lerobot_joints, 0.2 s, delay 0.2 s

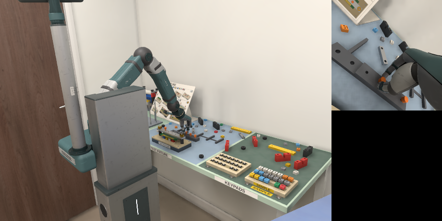R joints 90 45 109 -11 0, 77 -572 900, 0 -1 -100, 0 -100 1, 4, tips 15 33 124, 16 60 126, 6 44 74. Torso joints 711. Base. Camera -987 507 1518, 72 -62 -30, -66 -74 -6
{"j1.pos": 89.8, "j2.pos": 44.9, "j3.pos": 108.7, "j4.pos": -11.1, "j5.pos": 0.3, "grip.pos": 4, "thumb_x.pos": 15.2, "thumb_y.pos": 32.8, "thumb_z.pos": 124.5, "index_x.pos": 15.8, "index_y.pos": 60.2, "index_z.pos": 125.6, "middle_x.pos": 6.4, "middle_y.pos": 43.6, "middle_z.pos": 73.9, "t1.pos": 711.3, "forward.pos": 0.0, "left.pos": 0.0, "turn_left.pos": 0.0}

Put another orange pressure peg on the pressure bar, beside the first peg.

{"j1.pos": 89.8, "j2.pos": 43.1, "j3.pos": 109.5, "j4.pos": -10.1, "j5.pos": 0.2, "grip.pos": 0, "thumb_x.pos": 16.1, "thumb_y.pos": 44.7, "thumb_z.pos": 120.2, "index_x.pos": 17.3, "index_y.pos": 47.9, "index_z.pos": 121.3, "middle_x.pos": 6.3, "middle_y.pos": 43.6, "middle_z.pos": 70.9, "t1.pos": 711.3, "forward.pos": 0.0, "left.pos": 0.0, "turn_left.pos": 0.0}
